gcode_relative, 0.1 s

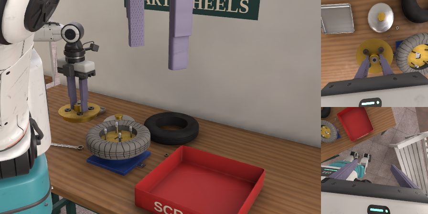R 280 -276 492, 0 0 -100, 0 -100 0, 128. L 325 424 125, 0 -1 -100, 53 -85 0, 37. Base. Camera 53 -747 620, 41 82 -39, 90 -44 1

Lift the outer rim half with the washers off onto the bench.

T2 G91 G1 X-4.6 Y12.3 Z-15.8 A0.0 B0.0 C0.0 S0.4
